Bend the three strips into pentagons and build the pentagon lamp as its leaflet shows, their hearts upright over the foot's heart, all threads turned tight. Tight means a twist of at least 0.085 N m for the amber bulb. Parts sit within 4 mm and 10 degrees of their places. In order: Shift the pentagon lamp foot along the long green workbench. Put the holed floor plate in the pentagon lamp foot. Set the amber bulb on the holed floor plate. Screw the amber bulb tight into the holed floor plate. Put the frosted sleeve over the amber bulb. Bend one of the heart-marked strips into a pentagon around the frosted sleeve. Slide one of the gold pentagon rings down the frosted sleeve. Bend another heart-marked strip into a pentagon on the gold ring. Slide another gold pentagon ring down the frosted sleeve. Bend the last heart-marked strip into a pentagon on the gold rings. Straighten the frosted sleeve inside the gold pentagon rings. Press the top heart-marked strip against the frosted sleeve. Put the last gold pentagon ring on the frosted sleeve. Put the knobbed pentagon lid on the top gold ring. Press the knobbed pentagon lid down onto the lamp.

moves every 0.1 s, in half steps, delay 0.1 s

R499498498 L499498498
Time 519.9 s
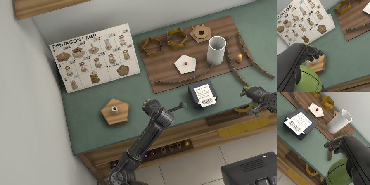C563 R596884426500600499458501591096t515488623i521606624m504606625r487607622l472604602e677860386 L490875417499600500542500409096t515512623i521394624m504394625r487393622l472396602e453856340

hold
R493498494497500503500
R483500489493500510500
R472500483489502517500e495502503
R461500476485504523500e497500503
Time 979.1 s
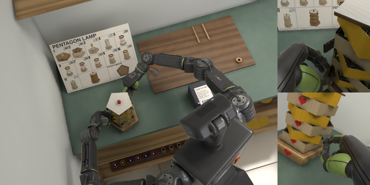C563 R455925466485589457415466459000t533579594i529610621m505540564r490538559l478538555e549875471 L427923436552582526545500411017t515469624i523437625m507437626r490460566l478461560e424866328

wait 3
R502498501
hold
hold
R502496499
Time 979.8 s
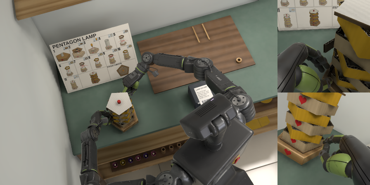C563 R455925467485589457415466460000t533579594i529610621m505540564r490538559l478538555e548875471 L427923436552582526545500411017t515469624i523437625m507437626r490460566l478461560e424866328

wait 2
R503498497
R504498493
R504498493
R504498493
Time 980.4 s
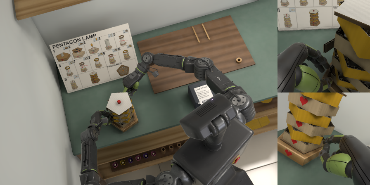C563 R455925466485589457415466460000t533579594i529610621m505540564r490538559l478538555e549876472 L427923436552582526545500411017t515469624i523437625m507437626r490460566l478461560e424866328

hold
R504498495
R504496495
Re499494502
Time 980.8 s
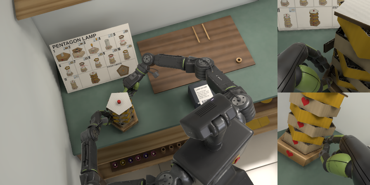C563 R455925465485589457415466460000t533579594i529610621m505540564r490538559l478538555e550876472 L427923436552582526545500411017t515469624i523437625m507437626r490460566l478461560e424866328

R503498497
R503498497
hold
hold
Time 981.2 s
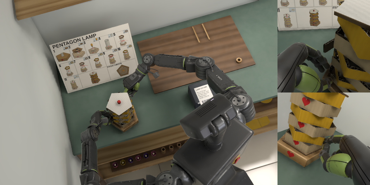C563 R456925464485589457415466460000t533579594i529610621m505540564r490538559l478538555e550875472 L427923436552582526545500411017t515469624i523437625m507437626r490460566l478461560e424866328

R501498504
R499496510
R496492513
R496490513
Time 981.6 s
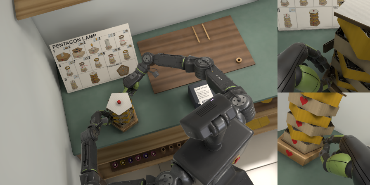C563 R455924466485589457415466460000t533579594i529610621m505540564r490538559l478538555e549875472 L427923436552582526545500411017t515469624i523437625m507437626r490460566l478461560e424866328

R496482513500494500500
R495474511502488499500
R489470507503488497500
R487474502504488495500
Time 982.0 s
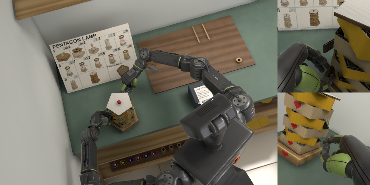C563 R453919469490590457418468453000t533579594i529610621m505540564r490538559l478538555e541871470 L427923436552582526545500411017t515469624i523437625m507437626r490460566l478461560e424866328

R490482497
R495488494
R501494496
hold
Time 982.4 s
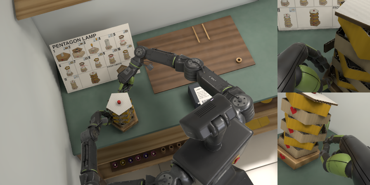C563 R451917469492590457419469451000t533579594i529610621m505540564r490538559l478538555e537869468 L427923436552582526545500411017t515469624i523437625m507437626r490460566l478461560e424866328

hold
hold
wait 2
R505498497
hold
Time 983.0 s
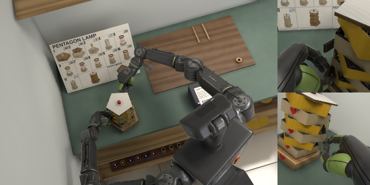C563 R451918469492590457419469451000t533579594i529610621m505540564r490538559l478538555e537869468 L427923436552582526545500411017t515469624i523437625m507437626r490460566l478461560e424866328

R503498497
R503496497
hold
hold
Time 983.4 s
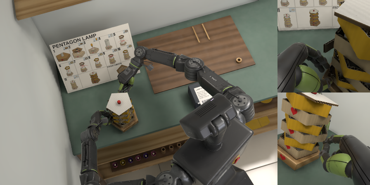C563 R451918468492590457419469451000t533579594i529610621m505540564r490538559l478538555e537869468 L427923436552582526545500411017t515469624i523437625m507437626r490460566l478461560e424866328

R504498495
R503498490
R501498490
R502496492
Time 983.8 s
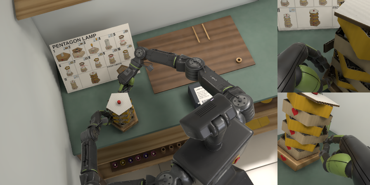C563 R451918467492590457418469451000t533579594i529610621m505540564r490538559l478538555e538869468 L427923436552582526545500411017t515469624i523437625m507437626r490460566l478461560e424866328

R502496492
R502498492
R502498492
R502498492
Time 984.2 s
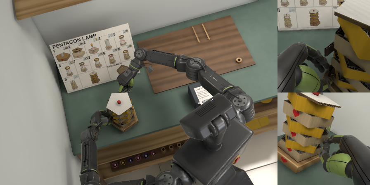C563 R451918466492590457419469451000t533579594i529610621m505540564r490538559l478538555e539870469 L427923436552582526545500411017t515469624i523437625m507437626r490460566l478461560e424866328

hold
R504498495 Lt500506500i500494500m500494500
R504496495 L494496498t500518500i500482500m500482500
L489496495t500523500i500478500m500479500
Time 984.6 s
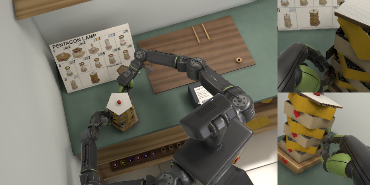C563 R451918465492590457418469451000t533579594i529610621m505540564r490538559l478538555e540870469 L426923436552582526545500411029t515475624i523431626m507431626r490460566l478461560e424866328

R501498496 L485496494500498500500m500483500
L486496492500494500500
L487494486500486500500
L492494479499476502500
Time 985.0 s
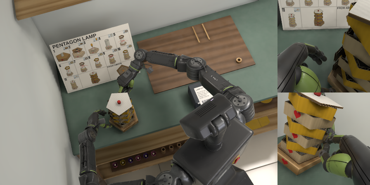C563 R451918465492590457418469451000t533579594i529610621m505540564r490538559l478538555e540870469 L423923434550582528550500413063t515492624i523414625m507414626r490460566l478461560e423866325

R504496499 L497494476499470502500
L504494472500468500500
L515496471498466499500
L522498469498466499500
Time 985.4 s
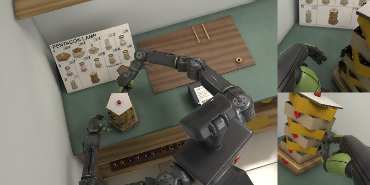C563 R451917465492590457418469451000t533579594i529610621m505540564r490538559l478538555e540870469 L423922428542582539569500427064t515493624i523414625m507414626r490460566l478461560e423862318

L526496470500466500500
L527496471500464500500
L531498474500464500500
L534500477500464500500
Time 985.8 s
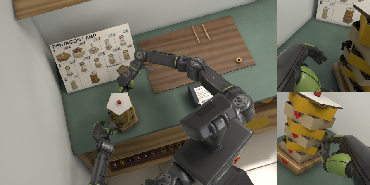C563 R451917464492590457418469451000t533579594i529610621m505540564r490538559l478538555e540870469 L428922422530582549585500448064t515493624i523414625m507414626r490460566l478461560e426868310

L539500482499464502500
L539500489499468502500
L536502498500472500500
L531502507500478500500
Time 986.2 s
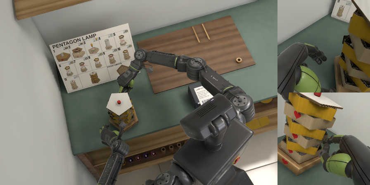C563 R451917465492590457419469451000t533579594i529610621m505540564r490538559l478538555e540870469 L435922420516582555596500471064t515493624i523414625m507414626r490460566l478461560e428875313

L529502515500482500500
L527504516498484499500
L517502511498490499500
hold
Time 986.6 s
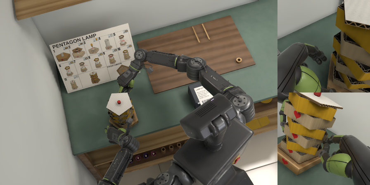C563 R451918465492590457419469451000t533579594i529610621m505540564r490538559l478538555e540870469 L439923423510582556598500482064t515493624i523414625m507414626r490460566l478461560e429881320

hold
hold
hold
L499498504
L496498507
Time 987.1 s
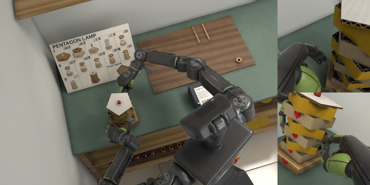C563 R451917465492590457419469451000t533579594i529610621m505540564r490538559l478538555e540870469 L439923423510582556598500482064t515493624i523414625m507414626r490460566l478461560e429881320

L495498509
L496498507
L498498506
L499498504
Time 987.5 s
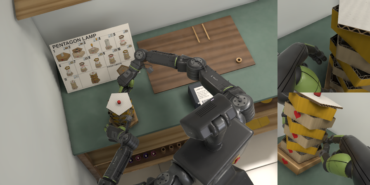C563 R451918465492590457419469451000t533579594i529610621m505540564r490538559l478538555e540870469 L438923425510582556598500482064t515493624i523414625m507414626r490460566l478461560e429881322

L499498504
L499496504
hold
L499498502
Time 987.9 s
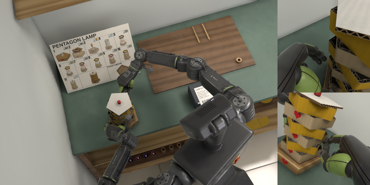C563 R451917465492590457419469451000t533579594i529610621m505540564r490538559l478538555e540870469 L437923426511582556598500482064t515493624i523414625m507414626r490460566l478461560e429881322

hold
L502498499
L506498493
L510498488
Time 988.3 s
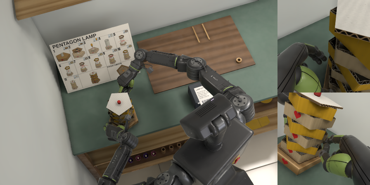C563 R451918465492590457419469451000t533579594i529610621m505540564r490538559l478538555e540870469 L438923425510582556598500482064t515493624i523414625m507414626r490460566l478461560e429881322

L509496478502504501500
L505496470502510501500t500498501
L487496473500516500500t500493500i500502500m500503499r500500499
L472494483500524500500t500494500i500504500m500505500r500499500
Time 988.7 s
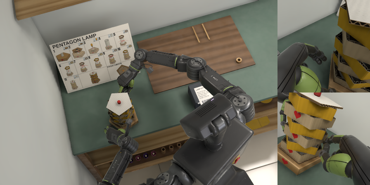C563 R451917465492590457419469451000t533579594i529610621m505540564r490538559l478538555e540870469 L437923420514582556597500475062t515491625i523414625m507415625r490460566l478461560e429878315

L462492495500532500500i500505500r500499500
L461494505500536500500i500501500m500501500r500500501
L462494516502536501500t500493500i500503500m500503500r500500499l501500499e487458494
L464496525502536501500t500496500i500505500m500505500r500501500l501500500e486464513
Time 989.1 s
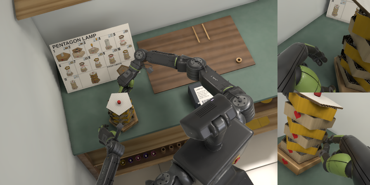C563 R451917465492590457418469451000t533579594i529610621m505540564r490538559l478538555e540870469 L429922421528582550587500451053t515486624i523418625m507419625r490460566l479461559e427870309

L469496528500536500500t500496500
L474496530500536500500t500497500i500505500m500505500
L480496532502534501500t500497500i500505500m500505500
L487498531502534501500t500497500i500505500m500505500
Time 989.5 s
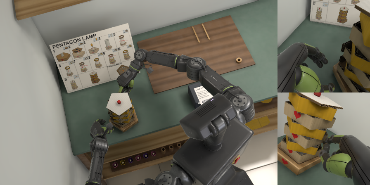C563 R451918465492590457419469451000t533579594i529610621m505540564r490538559l478538555e540870469 L423922428542582540569500427040t515480624i523426626m507426625r490460566l479461559e424863316

L491498529500532500500t500496500i500505500m500505500
L496498528500530500500i500505500m500505500
L505500526502530501500t500496500i500505500m500505500
L512502522501530502500t500496500i500505500m500505500
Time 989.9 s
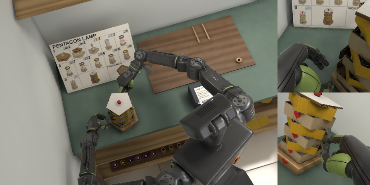C563 R451918465492590457419469451000t533579594i529610621m505540564r490538559l478538555e540870469 L422923433549582530553500415031t515477624i523431626m507432625r490460566l479461559e423862325

L514500515499520502500t500496500i500504500m500504500
L513498506500508500500t500496500i500505500m500504500
L510498501t500496500
L509498498t500496500
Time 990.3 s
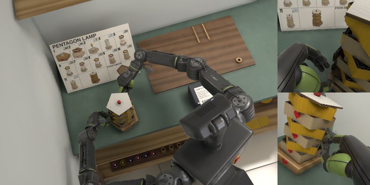C563 R451918465492590457419469451000t533579594i529610621m505540564r490538559l478538555e540870469 L425923435552582526545500410021t515473624i523437626m506437625r490460566l479461559e423865328

Lt500496499i500503499m500503499
R502498499 Lt500498500i501500500m500501500
Li500499500m500499500
Lm500499500
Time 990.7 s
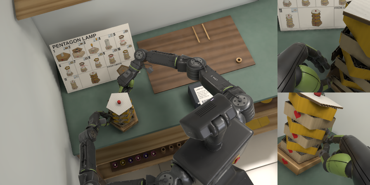C563 R451918465492590457418469451000t533579594i529610621m505540564r490538559l478538555e540870469 L425923435551582526545500411017t516469624i523437625m507437625r490460566l479461559e423865328

hold
L506498502
L510496503
L513496504
L512496503
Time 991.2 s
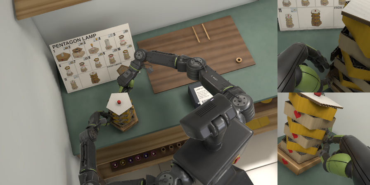C563 R451918464492590457419469451000t533579594i529610621m505540564r490538559l478538555e540870469 L426923436551582526545500411017t516469624i523437625m506437625r490460566l479461559e423864328

L510496501
L508498500
L508498500
L508498502
